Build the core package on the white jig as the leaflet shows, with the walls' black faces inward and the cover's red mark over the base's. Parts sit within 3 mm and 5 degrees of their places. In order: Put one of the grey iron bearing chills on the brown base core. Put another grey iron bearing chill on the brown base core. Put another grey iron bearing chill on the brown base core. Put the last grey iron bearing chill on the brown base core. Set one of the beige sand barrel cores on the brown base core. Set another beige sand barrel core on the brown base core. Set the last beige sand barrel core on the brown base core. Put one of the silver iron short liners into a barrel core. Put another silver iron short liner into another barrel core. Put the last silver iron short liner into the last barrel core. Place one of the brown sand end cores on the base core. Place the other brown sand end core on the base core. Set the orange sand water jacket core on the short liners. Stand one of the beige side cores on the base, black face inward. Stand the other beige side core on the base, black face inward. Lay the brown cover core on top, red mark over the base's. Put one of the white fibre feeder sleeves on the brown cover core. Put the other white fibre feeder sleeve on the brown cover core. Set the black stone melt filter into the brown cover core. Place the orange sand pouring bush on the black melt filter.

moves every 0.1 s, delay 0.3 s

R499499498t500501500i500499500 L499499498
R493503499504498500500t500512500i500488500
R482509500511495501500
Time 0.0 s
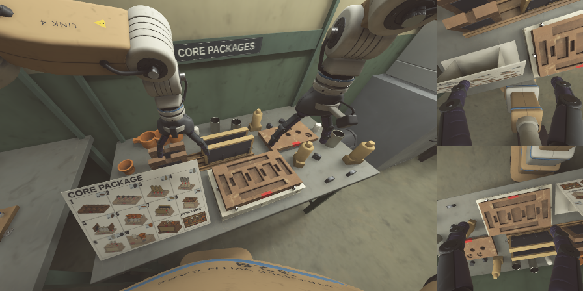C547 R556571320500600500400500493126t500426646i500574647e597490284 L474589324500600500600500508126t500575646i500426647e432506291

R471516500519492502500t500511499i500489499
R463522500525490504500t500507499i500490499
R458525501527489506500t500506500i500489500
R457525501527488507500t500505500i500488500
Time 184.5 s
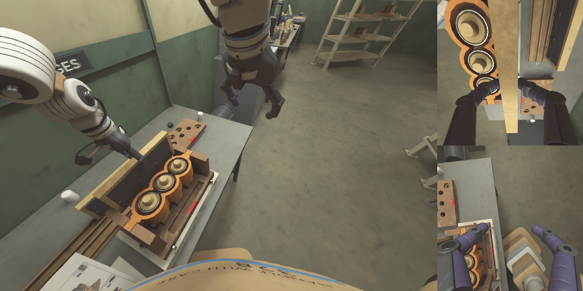C547 R521546323526590535581499441069t500457646i500542647e549475266 L436594321509598516410501544021t500517645i500480646e390509278

L501522499e503516508
L501521498e502516507
L500515498500500500500e502511505
L500508499500500499500e500507502
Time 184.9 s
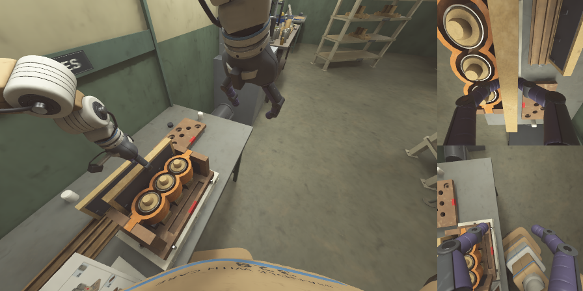C547 R521546323526590535581499441069t500457646i500542647e549475266 L437604322509598515410501544021t500517645i500480646e391514281

L499504500499500498500e497507500
L497503500499500497500e496508499
L495502501498500496500e494506497
L494502501498500495500e493507496
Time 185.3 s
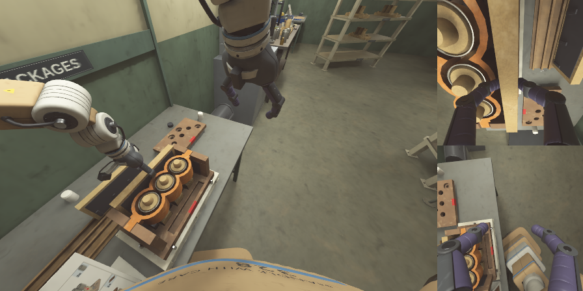C547 R521546323526590535581499441069t500457646i500542647e549475265 L437613322509599515410502544021t500517645i500480646e391520284

L496502500498500496500e494507497
L497502498e497505499
Le501502501
L501496497500500500500
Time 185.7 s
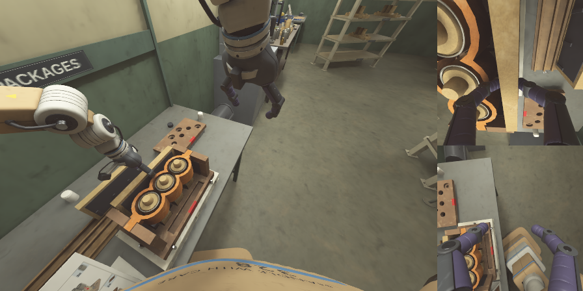C547 R521546323526590535581499441069t500457646i500542647e549475266 L435616323515598512410508544021t500517645i500480646e388523282

hold
hold
L501499498t500478489i500532484
L501500498t500492497i500512496
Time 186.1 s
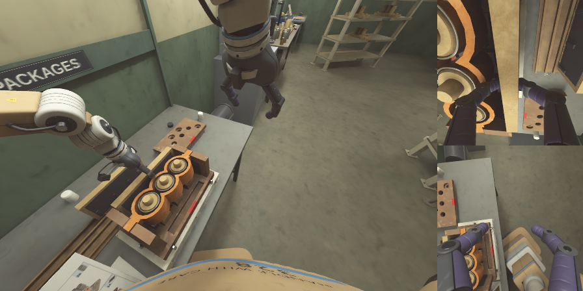C547 R521546323526590535581499441069t500457646i500542647e549475265 L434618323517598511410510543021t500517645i500480646e387524282

Lt500501500i500499500
Lt500503500i500497500
Lt500503500i500496500
Li500496500
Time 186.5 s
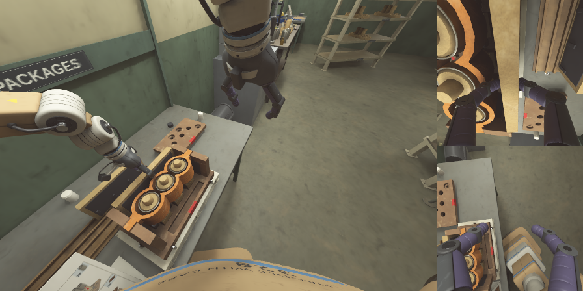C547 R521546323526590535581500441069t500457646i500542647e549475266 L434618324517598511411511543022t500518646i500480646e387525282

L502500497i500496500
Li500495500
L504497496
L506494495i500494501
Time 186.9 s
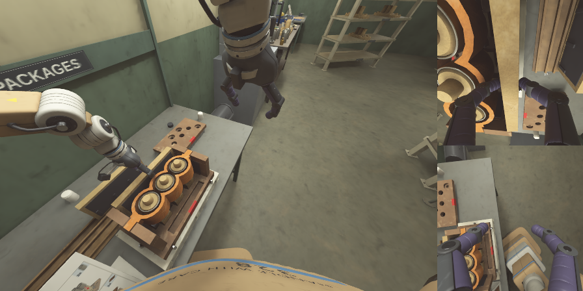C547 R521546323526590535581499441069t500457646i500542647e549475266 L434618324517598511411510543026t500522646i500479646e387525282

L508493494i500493501
L508491494t500499499i500492501
L506483496i500491502
L500475499499500501500t500503500i500488502
L483476502498500502500t500504500i500495501e498484493
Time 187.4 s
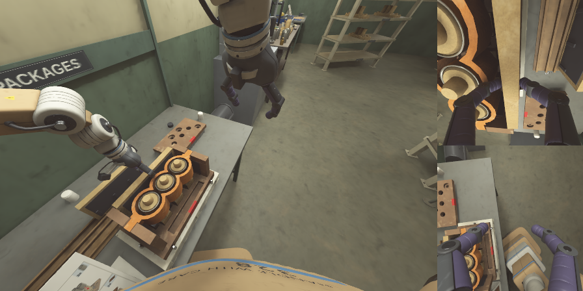C547 R521546323526590534581499441069t500457646i500542647e549475266 L435616323517598511410510543026t500522646i500480645e388524282

L465485504496500504500i500501500
L454501506496500505500t500502501i500504500
L449514506496500506500
L448522506496501506500
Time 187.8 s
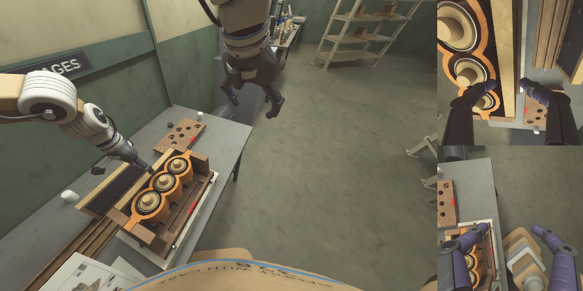C547 R521546323526590535581500441069t500457646i500542647e548475266 L433608323515598510410510543038t500524646i500470647e387518281

L448523506497501507500t500501500e496520503
L451522505497500507500e497523504
L455521504497500506500
L462518504498500505500
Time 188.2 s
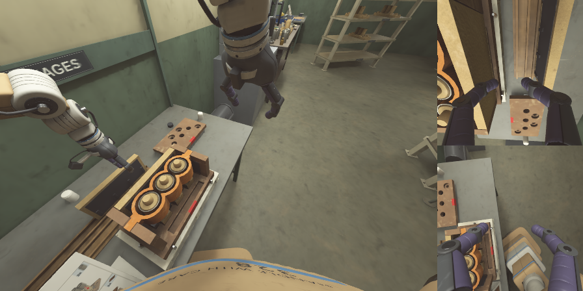C547 R521546323526590535581499441069t500457646i500542647e549476266 L413613326509600504410506543036t500526647i500474647e384520279

L471513503e502515504
L484507501500500502500e499514502
L495501499e501507502
hold
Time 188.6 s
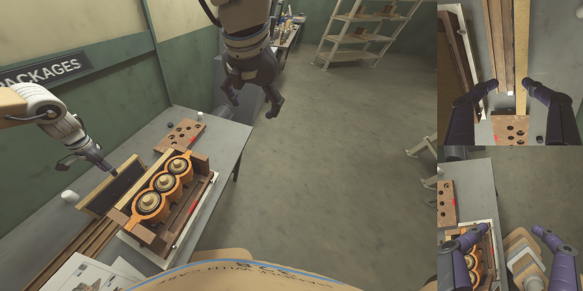C547 R521546323526590535581500441069t500457646i500542647e549475266 L394622329502600500410502544037t500527646i500474647e384528280

hold
hold
hold
L501509498
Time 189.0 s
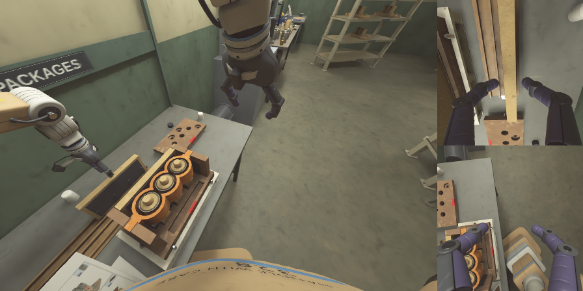C547 R521547323526590535581500441069t500457646i500542647e549475266 L389625329501600499410501544037t500527646i500474647e384532281

L500520498501500501500
L500523498
L501521498
L502516499
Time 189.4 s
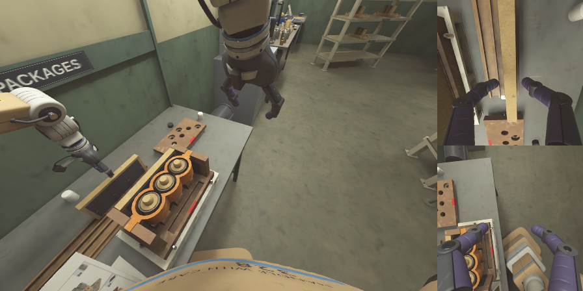C547 R521547323526590535581499441069t500457646i500542647e549475266 L389625330500600500410500544037t500527646i500474647e383532281

L501511499t500494500i500505500
L501505499
Lt500494500i500506500
L501499499t500494500i500501500
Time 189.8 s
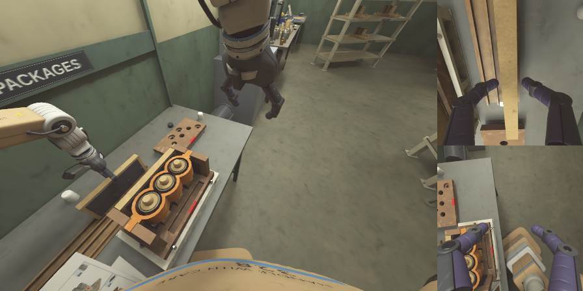C547 R521547323526590535581499441069t500457646i500542647e549475266 L389635329500600500410500544037t500527646i500474647e385538282

Lt500494500
Lt500494500
Lt500490496i500518494
Lt500480490i500534484
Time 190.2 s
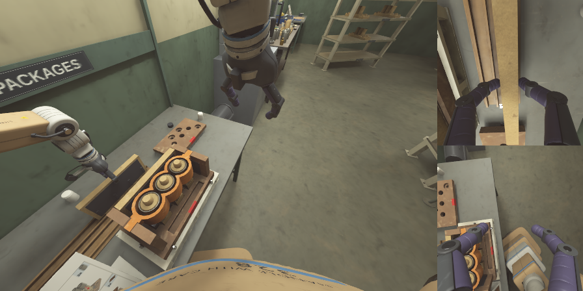C547 R521547323526590535581500441069t500457646i500542647e549475266 L389637329500600500410500544026t500520646i500478647e385539282

Lt500472484i500545474
Li500543475
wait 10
L502496498
L502495498
L501493499
L501485499
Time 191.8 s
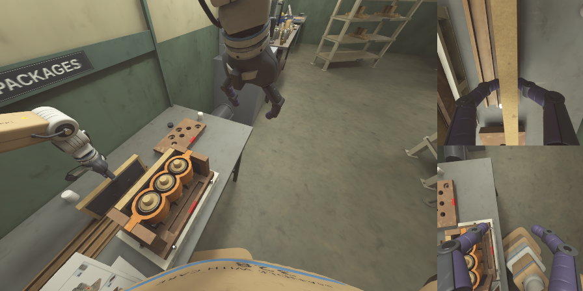C547 R521547323526590535581499441069t500457646i500542647e549475266 L389638329500600500410500544021t500516646i500479646e385539282

L502476498
L503465499
L504454498
L504446498
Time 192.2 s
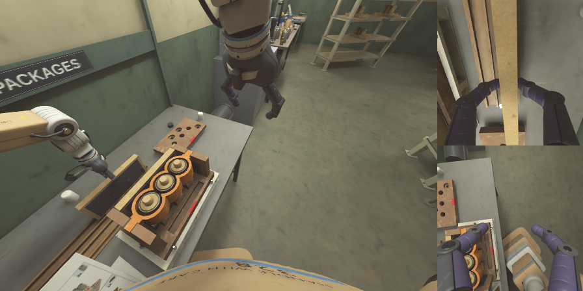C547 R521547323526590534581499441069t500457646i500542647e550475266 L389637329500600500410500544021t500516646i500479646e385538281

L506441498
L509439497e505469497
L511437497e509464497
L513440495499504500500e512463497
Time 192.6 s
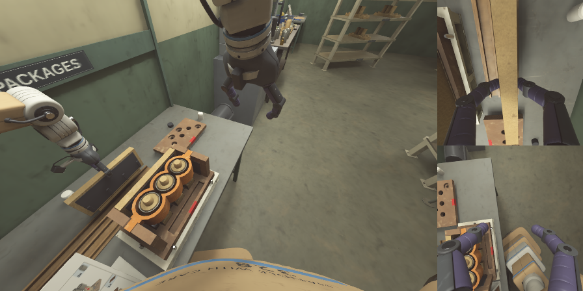C547 R521546323526590535581499441069t500457646i500542647e550475266 L390621329499600501410499544021t500516646i500479646e382530278

L516444495500509500500e514463497
L517451494500513500500e516465497
L517457494499516500500e518469497
L518462494499521500500e517474497
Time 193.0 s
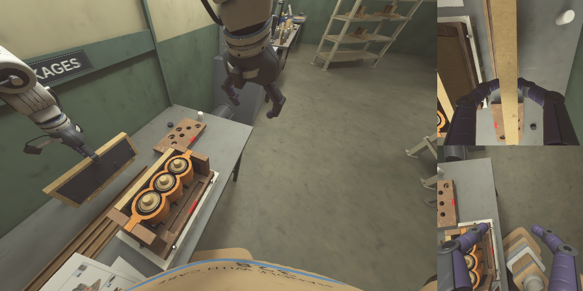C547 R521546323526590534581499441069t500457646i500542647e550475265 L393598328499600501411499545021t500516646i500479646e384516276

L519468494500525500500e515479498
L519473494500527500500e513482498
L519476494499528500500e513485499
L521478493500529500500e512486499
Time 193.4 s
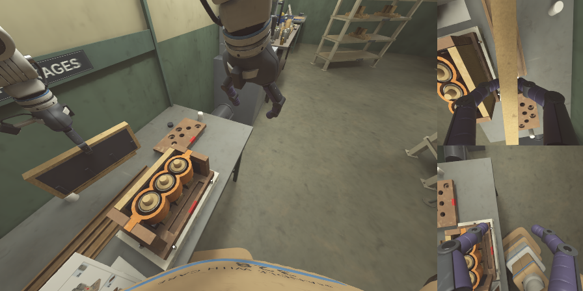C547 R521546323526590534581499441069t500457646i500542647e550475265 L399582326499600500424499565021t500516646i500479647e389503273

L522481492500529500500e512487498
L523483492500528500500e512488499
L524484492499527500500e512490500
L525486492499528500500e512490500
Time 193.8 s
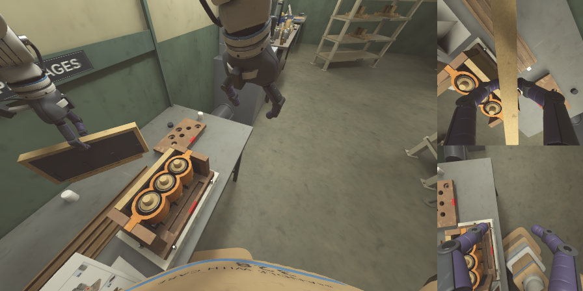C547 R521546323526590534581499441069t500457646i500542647e549475266 L407574324499600501456499590021t500516646i500479646e393497271

L525488492500529500500e512491500
L525490492500528500500e511492500
L525491492500528500500e512493501
L526492492499528500500e512493501
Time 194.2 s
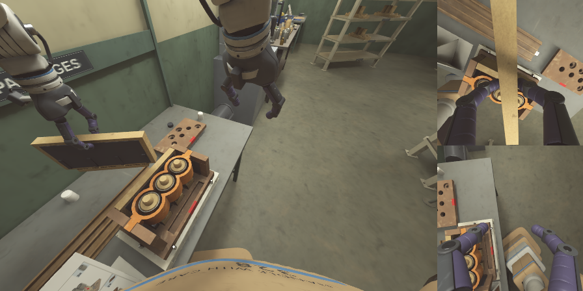C547 R521546323526590534581499441069t500457646i500542647e549475266 L416570321499600500496500600021t500516646i500479647e396492270

L526494491499528499500e512494501
L526496491500527500500e510496503
L526496491500528500500e510498504
L525496492500528500500e512497505
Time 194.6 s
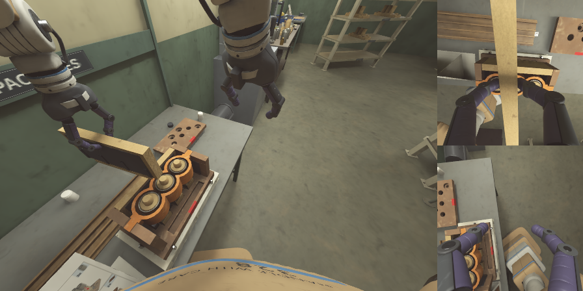C547 R521546323526590535581499441069t500457646i500542647e549475266 L426569319499600500537500593021t500516646i500479647e400489270

L526496492499529500500e514496504
L527496492500528500500e515495503
L527497491500528500500e515496503
L525496491500528499500e515496502
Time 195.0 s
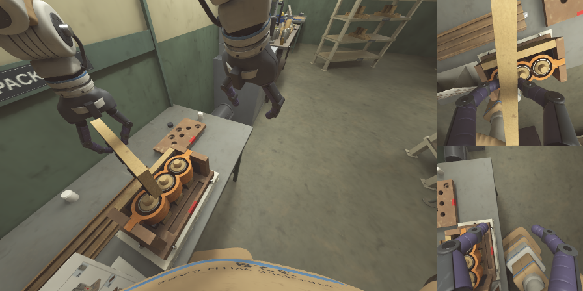C547 R521546323526590534581499441069t500457646i500542647e549475266 L436570316499600500570500571021t500516646i500479647e404488271

L525496492500529499500e516496503
L526497492500529500500e517496503
L526498492500527500500e518496504
L526499491500528500500e518497503
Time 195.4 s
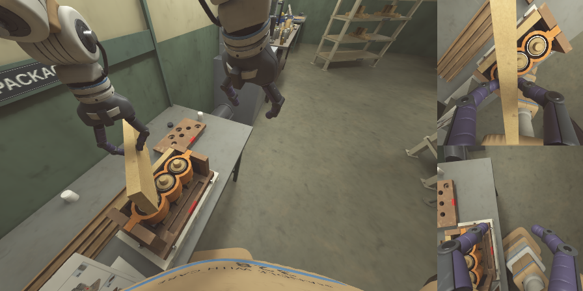C547 R521546323526590534581499441069t500457646i500542647e549475266 L445570313499600500591501542021t500516646i500479647e409487273

L525499492500527500500e518498503
L524503492500525500500e518500505
L524506492500522500500e518502507
L521507493500517499500e515503506
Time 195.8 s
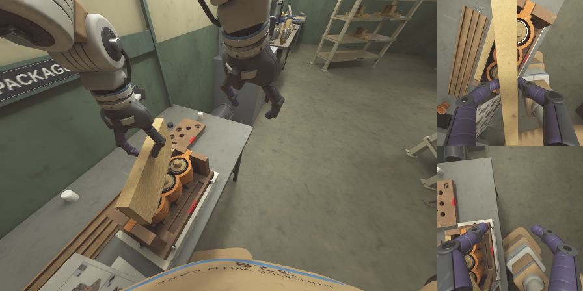C547 R521546323526590535581499441069t500457646i500542647e549475266 L457572310499600500600501496021t500516646i500479647e416486274

L516505494500513499500e513503505
L512504495500508500500e511503505
L510504496500505500500e509503505
L507501497e506502503
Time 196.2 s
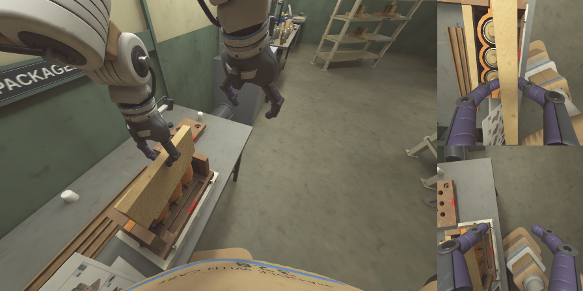C547 R521546323526590534581499441069t500457646i500542647e548475266 L466577307499600500593501464021t500516646i500479647e423486277

Le503501500
hold
hold
hold
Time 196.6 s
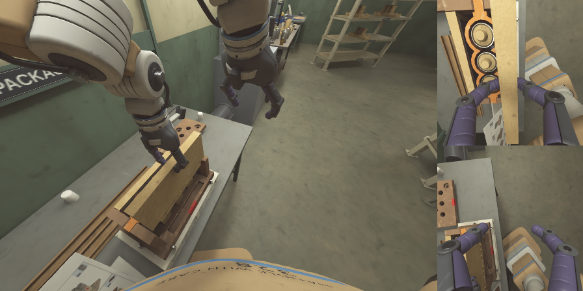C547 R521546323526590535581499441069t500457646i500542647e548475266 L470581306499600500590500456021t500516646i500479647e426488279

hold
L501497499
L501500500
L502503500
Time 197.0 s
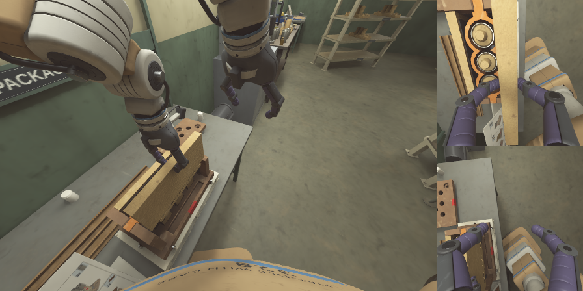C547 R521546323526590535581500441069t500457646i500542647e548475266 L470580306500600500590500456021t500516646i500479647e426488278

L502504501
L503505501500500501500
L503505500
L502506500
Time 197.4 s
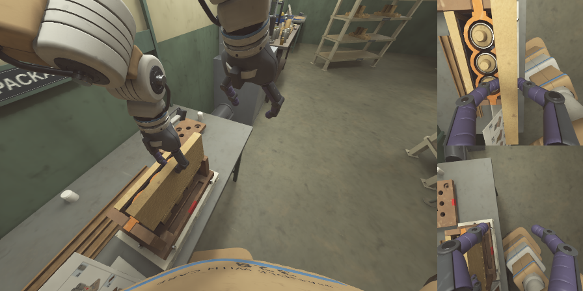C547 R521546323526590535581499441069t500457646i500542647e548475266 L470583306500600500590500456021t500516646i500479647e426489280

L501506499
L500502496
L498498493e500499500
L497495492e499497498
